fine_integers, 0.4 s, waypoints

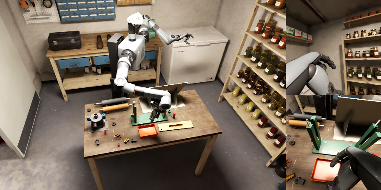R 405 -531 186, -26 -49 -83, -24 87 -44, 23, tips 16 19 123, 26 73 125, 6 44 75, -13 41 66. L 516 532 380, 80 18 -57, -25 -77 -58, 40, tips 17 -8 123, 27 -85 125, 6 -44 75, -13 -40 67. Base. Camera 636 -1461 1288, -23 71 -66, 95 32 1
40483,-53093,18563,2463,-27252,6966,2306,1619,1884,12306,2587,7271,12482,560,4408,7470,-1314,4054,6628,51646,53244,38024,-23498,6928,-11137,4030,1676,-766,12343,2703,-8508,12507,560,-4385,7497,-1311,-4033,6671,0,0,0

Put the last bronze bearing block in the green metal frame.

29062,-61092,9834,8744,-25883,4144,2370,1616,1842,12306,2577,7268,12484,560,4416,7470,-1336,4065,6577,51655,53234,38030,-23498,6924,-11131,4078,1666,-765,12342,2664,-8520,12527,560,-4424,7478,-1322,-4049,6614,-1,0,2
